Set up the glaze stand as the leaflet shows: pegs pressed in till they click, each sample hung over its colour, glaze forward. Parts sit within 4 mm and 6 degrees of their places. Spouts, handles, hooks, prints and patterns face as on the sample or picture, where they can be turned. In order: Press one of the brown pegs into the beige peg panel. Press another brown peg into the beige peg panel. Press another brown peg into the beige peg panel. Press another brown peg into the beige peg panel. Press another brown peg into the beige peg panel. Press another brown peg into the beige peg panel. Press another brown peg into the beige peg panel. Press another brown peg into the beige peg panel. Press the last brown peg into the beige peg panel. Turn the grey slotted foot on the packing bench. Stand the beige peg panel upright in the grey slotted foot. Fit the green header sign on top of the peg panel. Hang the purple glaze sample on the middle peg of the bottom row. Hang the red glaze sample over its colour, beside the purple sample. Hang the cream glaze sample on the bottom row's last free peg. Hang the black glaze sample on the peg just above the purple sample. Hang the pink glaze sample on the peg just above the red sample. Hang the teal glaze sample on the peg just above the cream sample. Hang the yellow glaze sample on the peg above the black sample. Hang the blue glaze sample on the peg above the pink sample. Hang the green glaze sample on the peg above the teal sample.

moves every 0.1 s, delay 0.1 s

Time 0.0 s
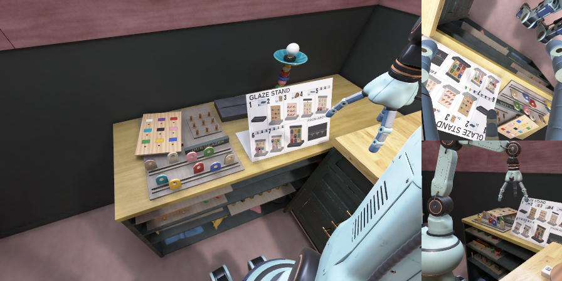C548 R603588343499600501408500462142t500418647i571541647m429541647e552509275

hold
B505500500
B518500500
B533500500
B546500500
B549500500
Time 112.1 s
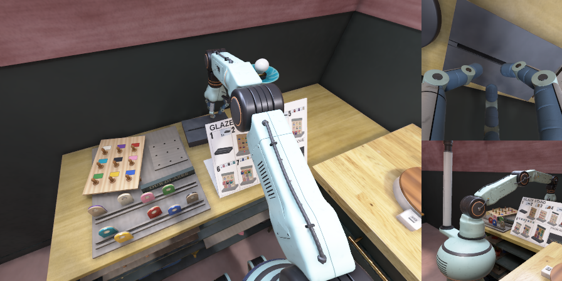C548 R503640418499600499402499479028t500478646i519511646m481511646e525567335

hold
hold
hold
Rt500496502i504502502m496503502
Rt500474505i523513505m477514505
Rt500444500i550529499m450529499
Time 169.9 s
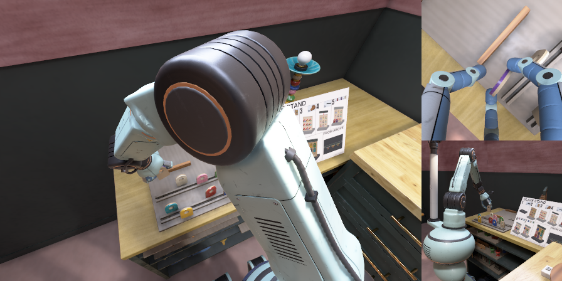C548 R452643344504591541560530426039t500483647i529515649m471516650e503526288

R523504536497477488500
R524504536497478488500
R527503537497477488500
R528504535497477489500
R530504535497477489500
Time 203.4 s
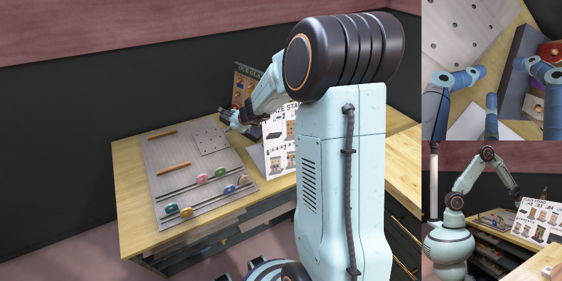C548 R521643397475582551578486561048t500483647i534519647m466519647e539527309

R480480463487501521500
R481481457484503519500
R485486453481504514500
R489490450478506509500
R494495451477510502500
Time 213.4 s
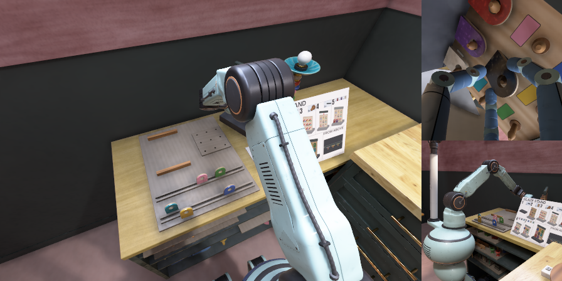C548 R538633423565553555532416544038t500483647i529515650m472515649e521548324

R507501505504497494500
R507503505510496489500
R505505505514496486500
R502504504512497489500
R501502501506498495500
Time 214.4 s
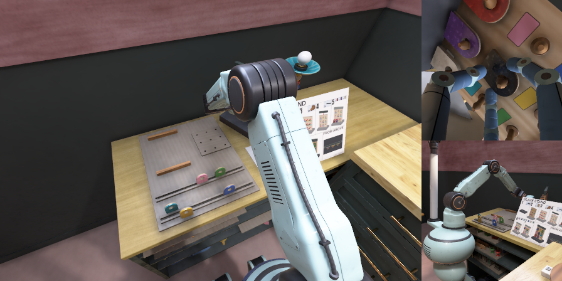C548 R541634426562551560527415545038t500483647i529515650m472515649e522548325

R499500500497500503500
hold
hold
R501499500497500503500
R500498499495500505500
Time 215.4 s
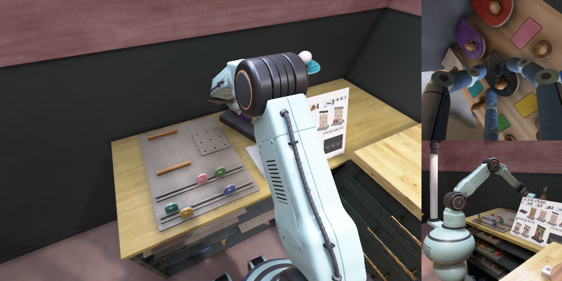C548 R540633425556563553535423554038t500483647i529515650m472515649e525545323

hold
hold
Ri507504500m493504500
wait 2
Ri504503499m496503499
Rm499502498
Ri501502498
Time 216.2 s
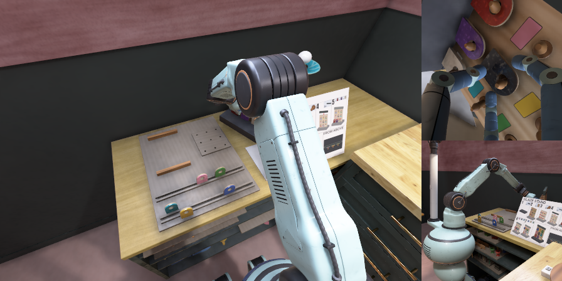C548 R540633425556563553535423554048t500483647i535519650m465519649e525545323

Rm501500498
Ri499501498
Ri498500498
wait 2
R498499498
R496497495
R493494492
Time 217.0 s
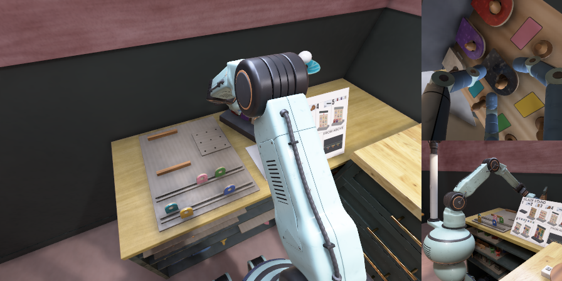C548 R540633425556563553535423554048t500483647i534520646m466519647e525545323

R490493490
R486494486
R483495482499500501500
R479499477497497501500
R476503473493494501500
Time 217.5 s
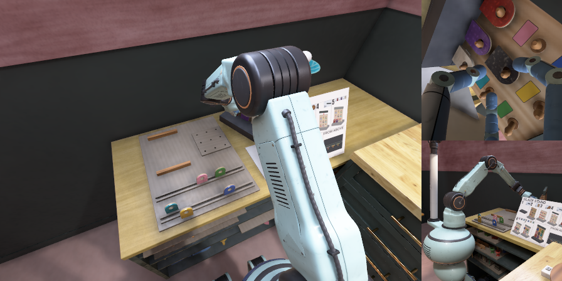C548 R533630418556564553536424554048t500483647i534520646m466519647e523540318

R472508466489490501500
R470512461485486502500
R469513456484484503500
R469512453484483503500
R470511451484482504500
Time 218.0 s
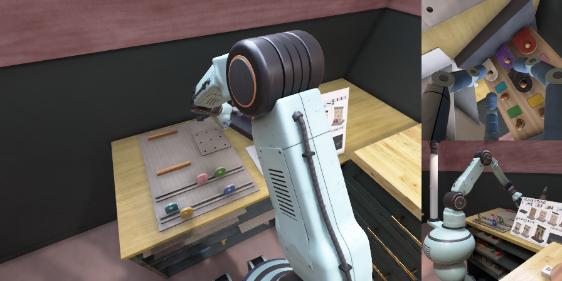C548 R518635399543576550524438574048t500483647i534520646m466519647e520532309

R472510450485482504500
R474509448486481504500
R475509446486481504500
R477507446488481504500
R479506445489481505500
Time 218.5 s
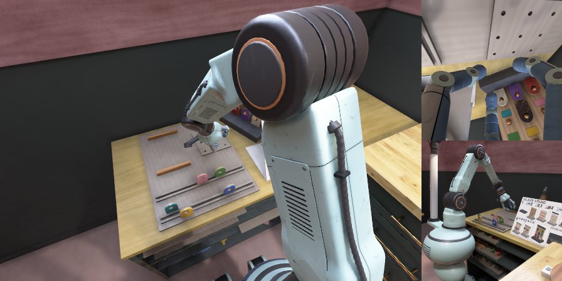C548 R503641371522589539497460592048t500483647i534520646m466519647e521522296

R482506444489480505500
R485506444490480505500
R488505451492483505500
R492506460494487504500
R496512477496492502500
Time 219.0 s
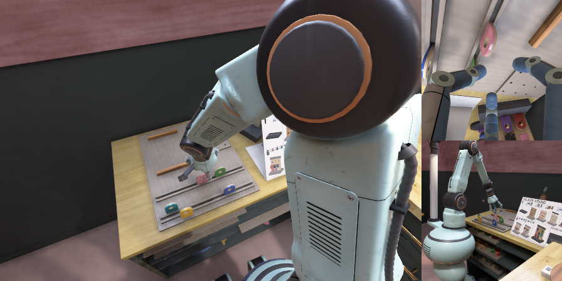C548 R493644341503596528467474591048t500483647i534520646m466519647e526515284

R498516492498496501500
R499512499
hold
hold
hold
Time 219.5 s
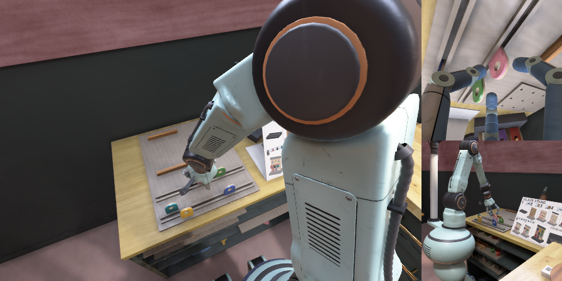C548 R492649335499597525460476589048t500483647i534520646m466519647e524515285

R500508501
R500516503
R500517503
R500515502
R500512501
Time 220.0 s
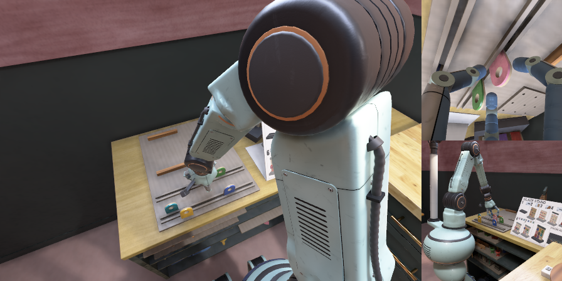C548 R492654336499597525461476589048t500483647i534520646m466519647e522518289

R500510501
R500506501
R500504501
R500502500
R500501500
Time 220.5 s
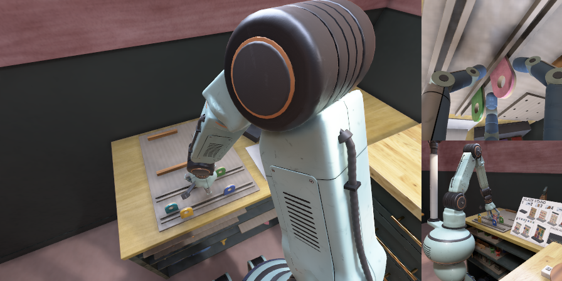C548 R492659337499597525461476589048t500483647i534520646m466519647e519521292

hold
hold
Ri496497502m504498502
hold
hold
Ri494497500m506497500
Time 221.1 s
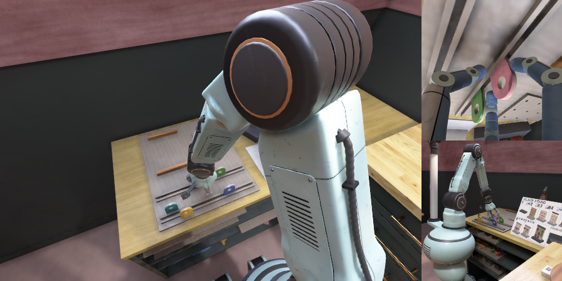C548 R492659337499597525461476589043t500483647i531518648m469518648e519521292

Ri494496500m507496500
Ri493496500m507496500
Ri493497499m508496499
Ri492497499
Ri492498499
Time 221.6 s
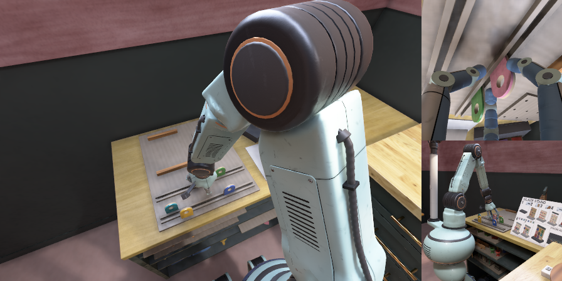C548 R492659337499597525461476589038t500483647i528514649m472515649e519521292

Rm507499499
Rm507499498
Ri493499498
R500500500
R501497500
R501493500
R500488500
R500484500
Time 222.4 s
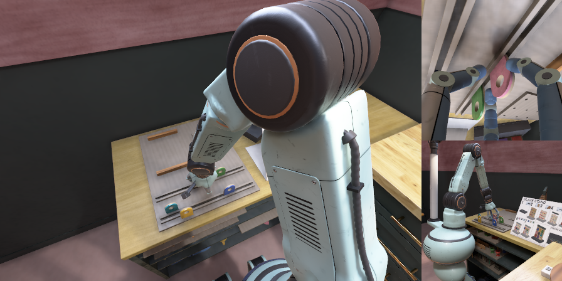C548 R492657337499597525461476589037t500483647i528514649m472514649e520520291

R500479501
R500477504500501500500
R499476516502505499500
R498478531503510498500
R499484547504515497500
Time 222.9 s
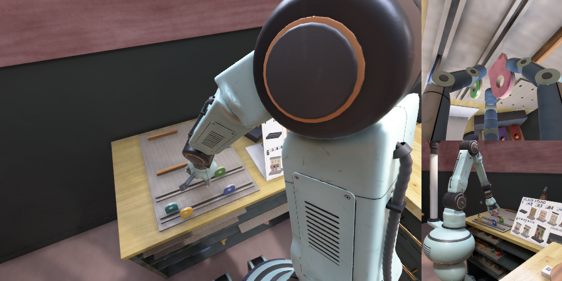C548 R492646340500596526463475590037t500483647i528514649m472514649e525515285

R501490558506518496500
R503493563508519495500
R506494563510520496500
R510494563511521496500
R513494562512521496500
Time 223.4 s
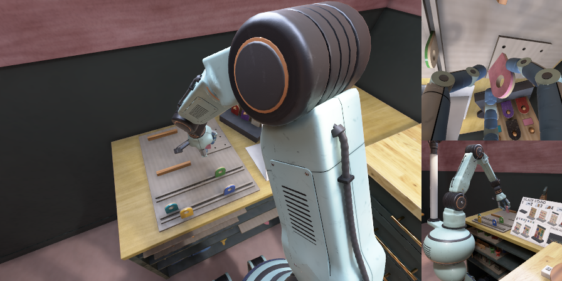C548 R493640370516593534492467594037t500483647i528514649m472514649e520523297

R515494560513521496500
R518493558514521496500
R521492555516521497500
R523492551516520497500
R525492549516520497500
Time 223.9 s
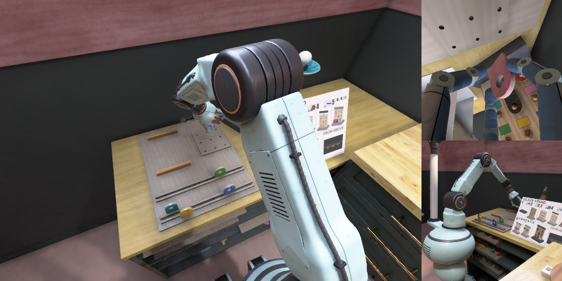C548 R503636402537582543525447581037t500483647i528514649m472514649e515537312

R526492546517519497500
R526494539515516497500
R524496532513512498500
R520500525508507499500
R516504518
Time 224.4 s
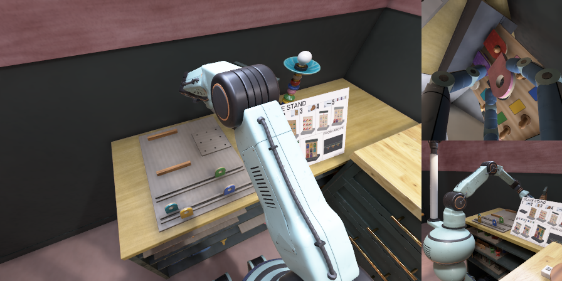C548 R517632424555569547544428554037t500483647i528514649m472514649e515552324

R509504509
R503502503
hold
hold
R504499504500499499500
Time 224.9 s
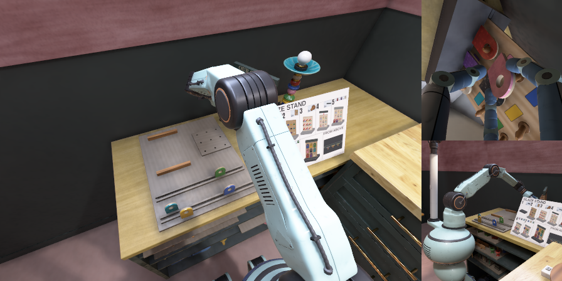C548 R521634429557567548545426550037t500483647i528514649m472514649e516556327

R508498508501498499500
R510498510501498499500
R509498509
R508499508
R507500507501499498500
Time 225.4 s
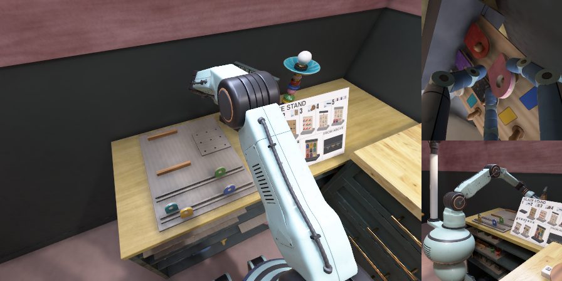C548 R525633433556566550543425551037t500483647i528514649m472514649e518557328

R506503506508498491500
R506506506515497484500
R503506505519496482500
R501506504518496483500
R501504503513497488500
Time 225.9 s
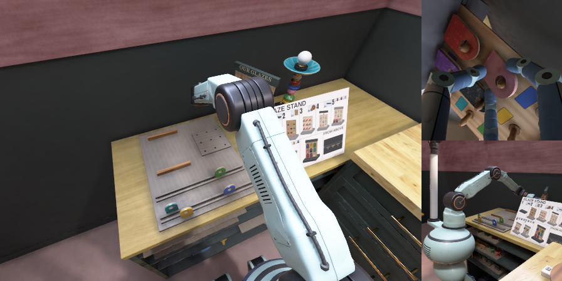C548 R528634437565544562525411537037t500483647i528513649m472514649e516561330

hold
R500498498494500505500
R499496496483500514500
R499494496481500517500
R499496498485500515500
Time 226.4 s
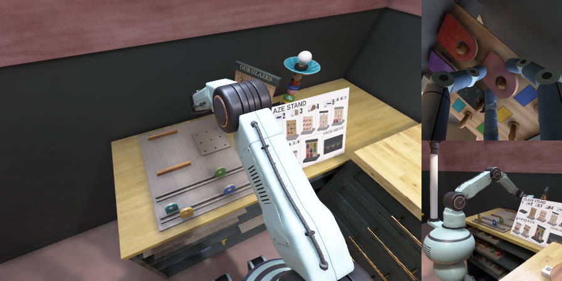C548 R528634437564544563524411538037t500483647i527514649m472514649e516560329

R499499500491500509500
R499501500
hold
hold
hold
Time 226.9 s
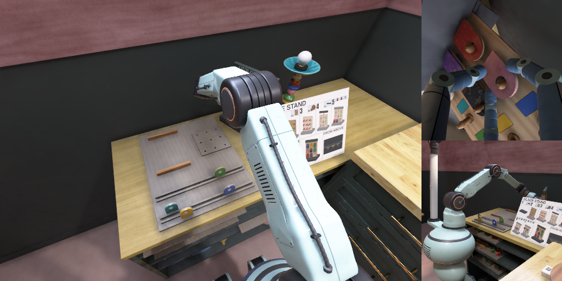C548 R527634436556561556536421550037t500483647i527514649m472514649e519556328

hold
Ri506504500m494504500
hold
Ri506503500m493504500
Ri506503500
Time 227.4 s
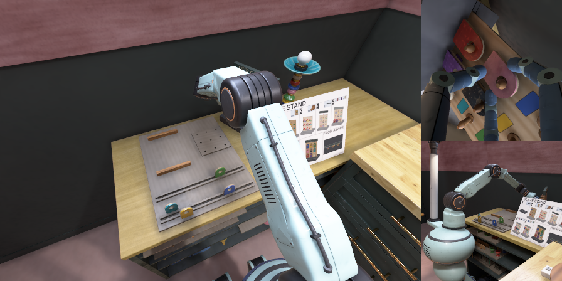C548 R528634436556561556536421550042t500483647i531516649m468516649e519556328

Ri502502499m499501499
Ri500501499
Rm501500500
Rm501500500
Ri500501499m500501499
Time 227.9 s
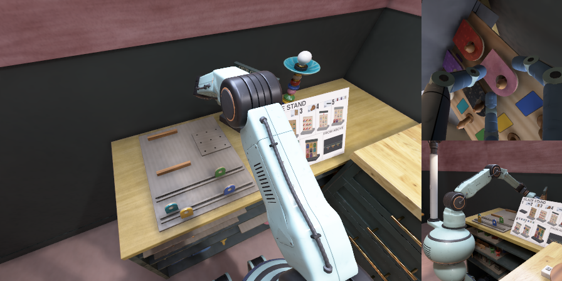C548 R528634436556561556536421550047t500483647i534518648m466518648e519556328

hold
hold
hold
hold
R498499498
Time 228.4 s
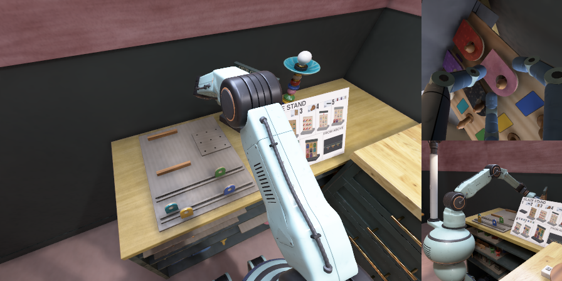C548 R528634436556561556536421550047t500483647i534519647m466519647e519556328

R496496495
R494494492
R491494489
R487495485
R482495481499500501500
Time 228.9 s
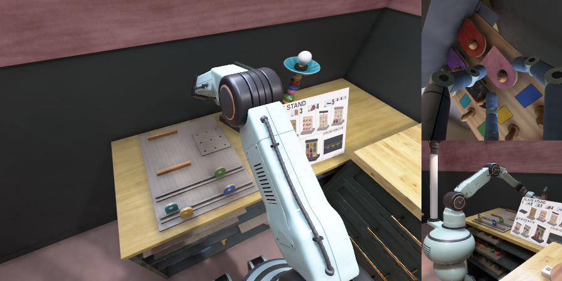C548 R525632433556561556535421550047t500483647i534519647m466519647e518553326

R476497478498498501500
R471501475496495501500
R463506469493491502500
R457508463491488503500
R456509460490487504500
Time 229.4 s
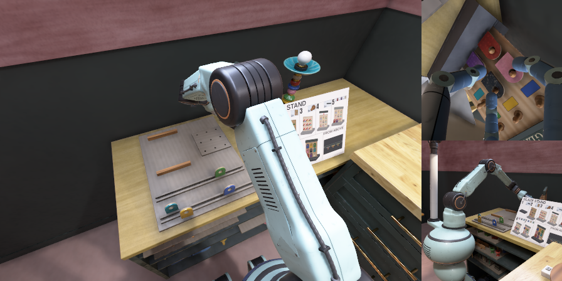C548 R510632419550565557533425557047t500483647i534519647m466519647e513545319

R458509457489487504500
R460509454489487503500
R462508451489486503500
R464507449490486503500
R467507448490486503500
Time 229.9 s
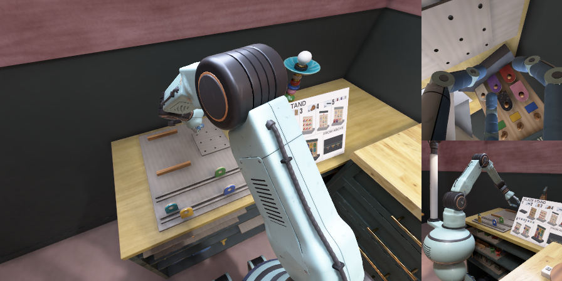C548 R488637395532578554520439577047t500483647i534519647m466519647e509535307

R470506446490486503500
R473506444490486503500
R476505442490486503500
R480505441490486503500
R484505440490486503500
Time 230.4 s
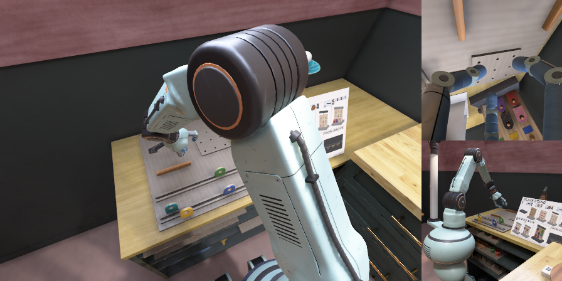C548 R472640365515587546500453588047t500483647i534519647m466519647e509526294

R487504441491486503500
R490504440491486503500
R493504438491486503500
R497504438491486503500
R501504439491486503500
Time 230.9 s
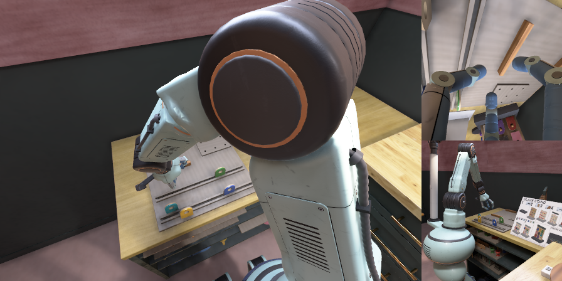C548 R465642332500594534478466592047t500483647i534519647m466519647e514518282

R504504446492488502500
R505505457494491502500
R503511474496494501500
R501516490
R500512498498499500500
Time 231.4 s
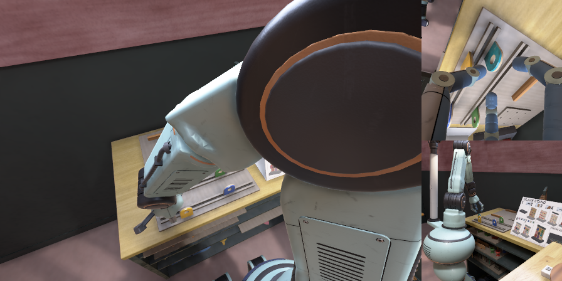C548 R466645307491597523462475589047t500483647i534519647m466519647e518514275

hold
R500500500
hold
R500502500
R500508502
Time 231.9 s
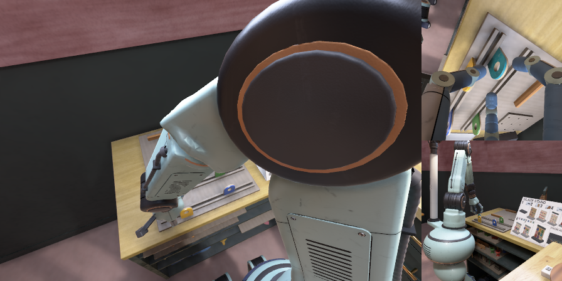C548 R466648306490597522461476589047t500483647i534519647m466519647e516515276

R500515503
R500517503
R499515502
R499513501
R500510500
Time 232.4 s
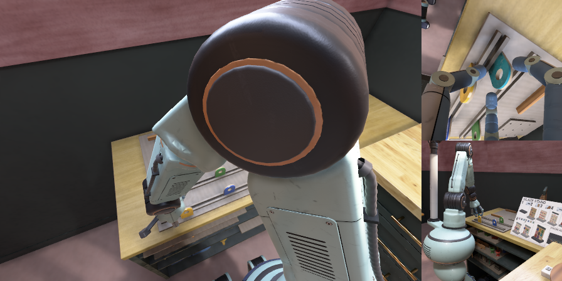C548 R466655307491597522461476589047t500483647i534519647m466519647e511518279

R500507501
R500504501
hold
hold
R500500500
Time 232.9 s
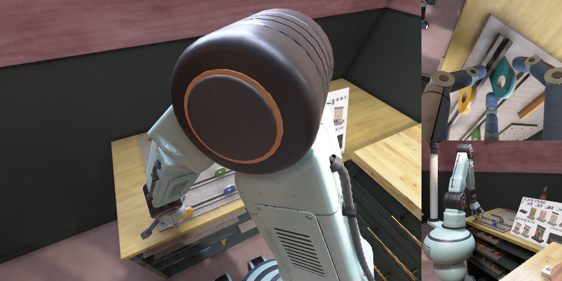C548 R466659308490597522461476589047t500483647i534519647m466519647e508520281

hold
Ri496498502m504498502
hold
Ri495498501m505498501
Ri493496500m507496500
Ri493496499m507496499
Ri492496499m508496499
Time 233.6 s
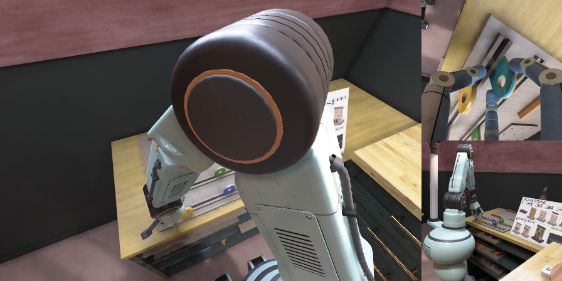C548 R466659308490597522461476589041t500483647i530517649m470517649e508520281

Ri492497498m508497498
hold
Rm508499499
hold
Ri493499499
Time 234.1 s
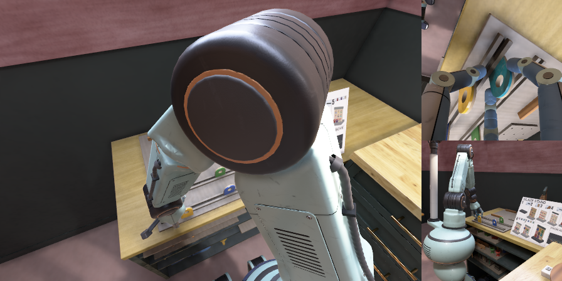C548 R466659308490597522461476589038t500483647i528514649m472514649e508520281

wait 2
R500497499
R500493499
R500488500
R500484500
R500479500
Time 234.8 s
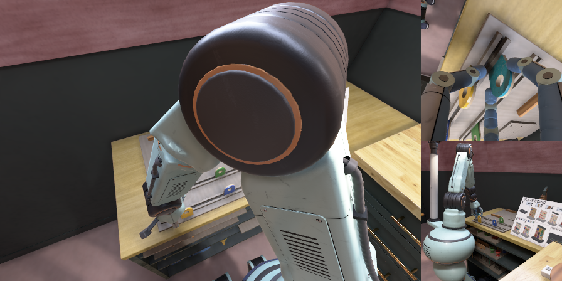C548 R466656307490597522461476589038t500483647i529514649m472514649e510518280

R500476503501501500500
R503478515502505499500
R507481529503509498500
R513487544505514498500
R518493554507517498500
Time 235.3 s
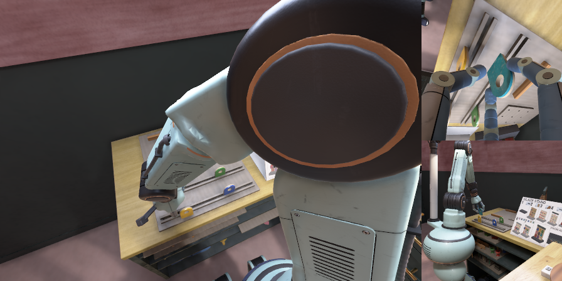C548 R467644314493597525467474591038t500483647i529514649m472514649e518514277

R522496558508518497500
R524496557508518497500
R527497556509518498500
R530497555510518498500
R533496553510517497500
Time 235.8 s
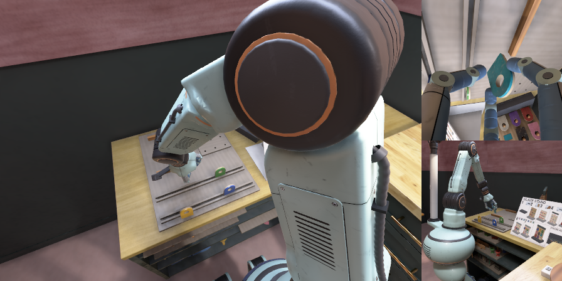C548 R480642344507593537496463593038t500483647i529514649m472514649e518517285

R535495550510517497500
R538494549510517498500
R540494548510516498500
R542493545511515497500
R544493543511515497500
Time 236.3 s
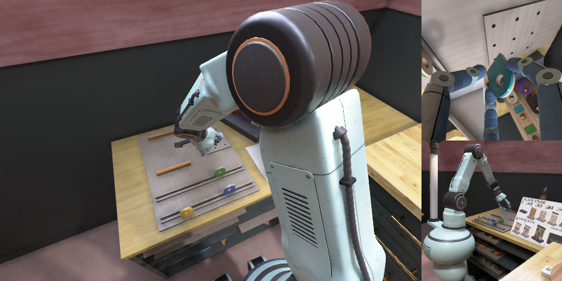C548 R500639372524585547523448583038t500483647i529514649m472514649e520522295

R546492541511515497500
R548492540511515497500
R550491538511515497500
R549491535511513498500
R544493530510511498500
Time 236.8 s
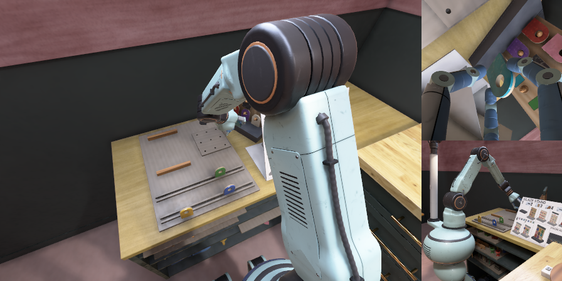C548 R526634394542574552541433562038t500483647i529514649m472514649e524527305

R538496525508508498500
R527501520504504498500
R517505515
R508504509
R503501503501500500500
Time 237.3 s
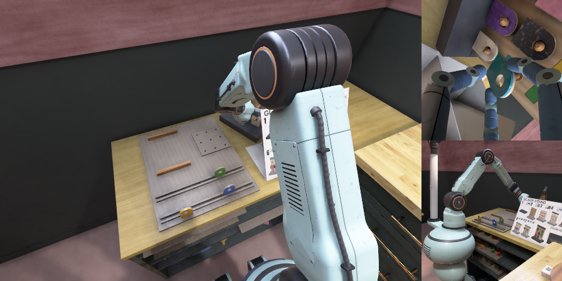C548 R544633407551568554546426550038t500483647i529514649m472514649e529531312

hold
hold
R503501504502500498500
R508501508503500496500
R510500510
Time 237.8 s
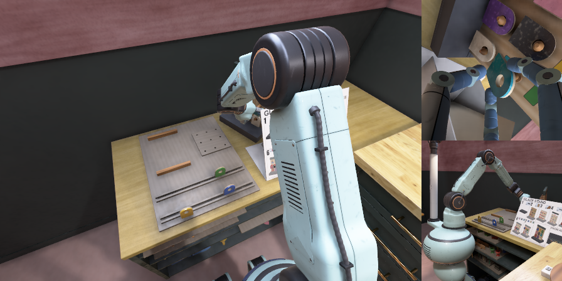C548 R545633408551566555545425548038t500483647i529514649m472514649e529532313

R509499510
R508499508
R507500507502499499500
R507502506508499493500
R506504505514500487500
